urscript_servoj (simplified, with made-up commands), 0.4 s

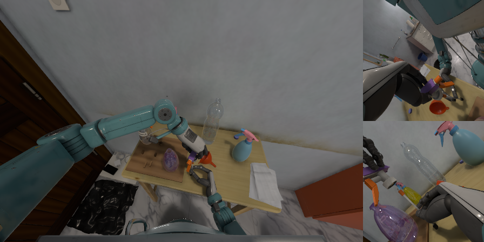R joints -18 5 -20 82 -3 29 90, 361 -57 75, 52 85 -1, 85 -52 0, 0, tips 16 38 124, 23 54 125, 7 53 125. L joints 66 19 -74 100 88 -67 -51, 362 -52 232, 12 -12 -99, 50 86 -4, 17, tips 13 -28 124, 21 -60 125, 3 -61 126. Torso joints 415. Base. Head 0 46. Camera 117 0 673, 70 0 -72, 0 -100 0
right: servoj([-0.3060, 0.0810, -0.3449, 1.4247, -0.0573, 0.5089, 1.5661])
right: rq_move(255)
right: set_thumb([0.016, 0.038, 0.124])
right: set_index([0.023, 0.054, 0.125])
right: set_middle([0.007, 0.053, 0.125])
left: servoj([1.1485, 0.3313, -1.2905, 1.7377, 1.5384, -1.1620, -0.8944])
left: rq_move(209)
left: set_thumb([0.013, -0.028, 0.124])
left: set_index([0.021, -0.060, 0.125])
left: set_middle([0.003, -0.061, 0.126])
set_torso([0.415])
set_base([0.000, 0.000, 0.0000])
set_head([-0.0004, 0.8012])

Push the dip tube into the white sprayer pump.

right: servoj([-0.3031, 0.0736, -0.3349, 1.4106, -0.0796, 0.5315, 1.5686])
right: rq_move(254)
right: set_thumb([0.017, 0.047, 0.121])
right: set_index([0.023, 0.050, 0.123])
right: set_middle([0.006, 0.048, 0.123])
left: servoj([1.1487, 0.3288, -1.2954, 1.7394, 1.5321, -1.1621, -0.8933])
left: rq_move(249)
left: set_thumb([0.016, -0.049, 0.118])
left: set_index([0.020, -0.048, 0.121])
left: set_middle([0.004, -0.052, 0.122])
set_base([0.000, 0.000, -0.0001])
